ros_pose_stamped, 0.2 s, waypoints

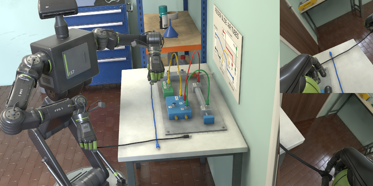R 370 -212 846, -7 4 -100, 86 -50 -8, 2, tips 18 34 106, 19 57 108, 7 45 63, -10 43 56, -22 42 51. L 415 175 1028, -15 -12 -98, -75 66 3, 11, tips 18 -28 107, 17 -66 108, 7 -44 74, -10 -41 66, -22 -39 60. Base. Camera 1440 -1067 1802, -59 67 -46, 77 63 -8
right_pose: {position: {x: 0.3702, y: -0.2123, z: 0.8459}, orientation: {x: -0.865, y: -0.500, z: 0.020, w: 0.036}}
right_gripper: {position: 0.0017}
right_thumb: {thumb_x: 0.0182, thumb_y: 0.0343, thumb_z: 0.1064}
right_index: {index_x: 0.0190, index_y: 0.0574, index_z: 0.1078}
right_middle: {middle_x: 0.0066, middle_y: 0.0446, middle_z: 0.0629}
right_ring: {ring_x: -0.0105, ring_y: 0.0432, ring_z: 0.0557}
right_little: {little_x: -0.0218, little_y: 0.0416, little_z: 0.0508}
left_pose: {position: {x: 0.4149, y: 0.1755, z: 1.0276}, orientation: {x: 0.415, y: -0.905, z: 0.025, w: 0.096}}
left_gripper: {position: 0.0111}
left_thumb: {thumb_x: 0.0177, thumb_y: -0.0285, thumb_z: 0.1065}
left_index: {index_x: 0.0174, index_y: -0.0656, index_z: 0.1079}
left_middle: {middle_x: 0.0066, middle_y: -0.0436, middle_z: 0.0742}
left_ring: {ring_x: -0.0098, ring_y: -0.0407, ring_z: 0.0664}
left_little: {little_x: -0.0215, little_y: -0.0388, little_z: 0.0595}
base: {forward: 0.0000, left: 0.0000, turn_left: 0.000}

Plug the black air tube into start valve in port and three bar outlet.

right_pose: {position: {x: 0.3702, y: -0.2126, z: 0.8461}, orientation: {x: -0.865, y: -0.500, z: 0.021, w: 0.036}}
right_gripper: {position: 0.0000}
right_thumb: {thumb_x: 0.0195, thumb_y: 0.0404, thumb_z: 0.1041}
right_index: {index_x: 0.0200, index_y: 0.0508, index_z: 0.1040}
right_middle: {middle_x: 0.0066, middle_y: 0.0446, middle_z: 0.0628}
right_ring: {ring_x: -0.0103, ring_y: 0.0427, ring_z: 0.0559}
right_little: {little_x: -0.0212, little_y: 0.0411, little_z: 0.0514}
left_pose: {position: {x: 0.4144, y: 0.1754, z: 1.0279}, orientation: {x: 0.415, y: -0.905, z: 0.025, w: 0.096}}
left_gripper: {position: 0.0110}
left_thumb: {thumb_x: 0.0177, thumb_y: -0.0278, thumb_z: 0.1065}
left_index: {index_x: 0.0174, index_y: -0.0654, index_z: 0.1078}
left_middle: {middle_x: 0.0066, middle_y: -0.0436, middle_z: 0.0743}
left_ring: {ring_x: -0.0100, ring_y: -0.0408, ring_z: 0.0661}
left_little: {little_x: -0.0213, little_y: -0.0388, little_z: 0.0596}
base: {forward: 0.0001, left: -0.0001, turn_left: 0.000}
